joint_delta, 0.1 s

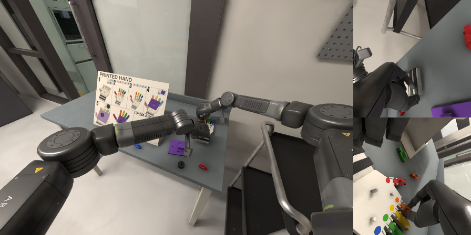R joints 107 51 -115 73 124 -33 -67, 653 -315 25, 39 -14 -91, 43 90 5, 0, tips 14 37 124, 16 54 126, 6 44 67, -10 42 59, -21 40 54. L joints 92 -5 -92 75 69 -44 -20, 506 -232 26, 48 -7 -87, 12 99 -1, 5, tips 15 -32 125, 15 -62 125, 6 -44 74, -10 -40 66, -21 -40 60. Torso joints 213. Base. Head -14 32. Camera 138 -22 472, 76 -20 -62, -24 -97 3

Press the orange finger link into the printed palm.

R508501502501494483509500t502509497i502491497m500500498r499501498l500501498 L500499498498503497498499t501500500i500499500m500500500r500500500l500500500 T499 B500500500
